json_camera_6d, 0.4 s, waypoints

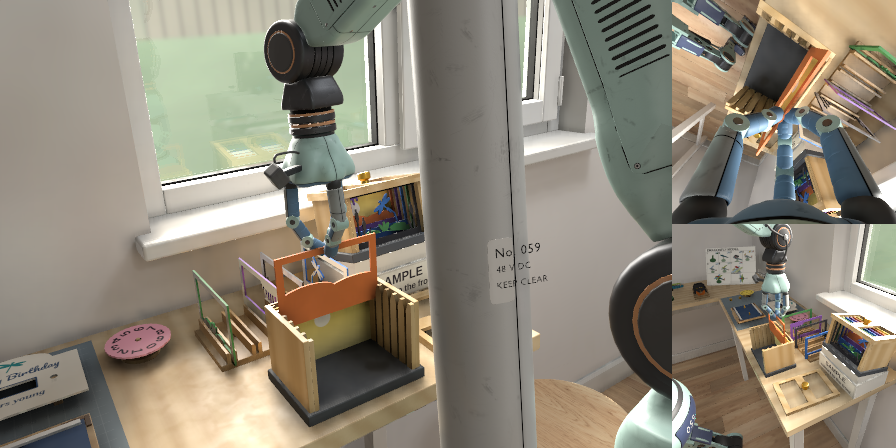R -13 29 733, 11 96 27, -50 -19 85, 0, tips 0 -9 146, 6 5 145, -6 5 145. Base. Camera 461, -6 -94 -33
{"arm": {"position": [-0.013, 0.029, 0.733], "rotation": [-0.860, 0.226, -0.457, -0.499, -0.188, 0.846], "gripper": 0.000, "thumb": [0.000, -0.009, 0.146], "index": [0.006, 0.005, 0.145], "middle": [-0.006, 0.005, 0.145]}, "base": [0.000, 0.000, 0.000]}

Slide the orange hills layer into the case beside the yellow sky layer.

{"arm": {"position": [-0.009, 0.082, 0.751], "rotation": [-0.860, 0.226, -0.457, -0.499, -0.188, 0.846], "gripper": 0.002, "thumb": [0.000, 0.005, 0.138], "index": [-0.010, -0.006, 0.134], "middle": [0.008, -0.005, 0.134]}, "base": [0.000, 0.000, 0.000]}
